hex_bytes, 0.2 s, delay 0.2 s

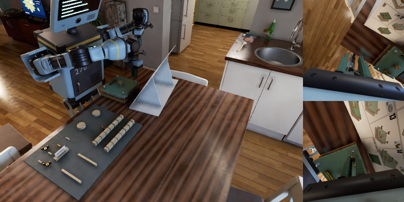R -113 665 1088, 0 100 0, 81 0 -59, 11. L -86 563 1338, 0 100 -1, -15 -1 -99, 29. Base. Camera 780, 0 63 78, 100 0 0

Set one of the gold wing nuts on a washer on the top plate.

820803887800800800EBE800800800800800800BD2800800800
